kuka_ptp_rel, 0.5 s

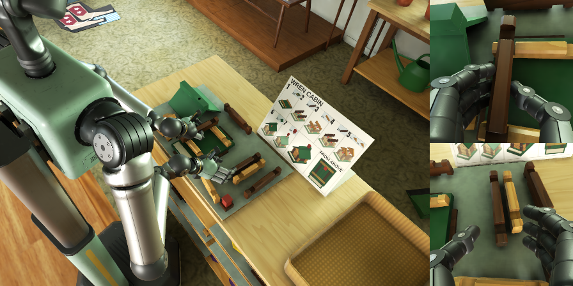R joints -24 27 -34 125 60 -44 90, 421 -278 117, 74 -27 -62, -31 -95 5, 55, tips 0 -37 145, 23 36 147, 0 36 146, -23 36 146. L joints 42 12 -97 90 20 -81 150, 521 -52 75, 69 6 -72, -17 -95 -24, 16, tips 0 17 144, 23 -17 146, 0 -17 146, -23 -16 146. Torso joints 891. Base. Camera -156 -684 1181, 48 38 -79, 64 -77 2

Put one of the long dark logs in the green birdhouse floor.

R: GRIP(56.0)
L: PTP_REL {A1 -0.60, A2 -0.06, A3 0.22, A4 -0.42, A5 0.24, A6 1.32, A7 0.12}
L: GRIP(1.5)
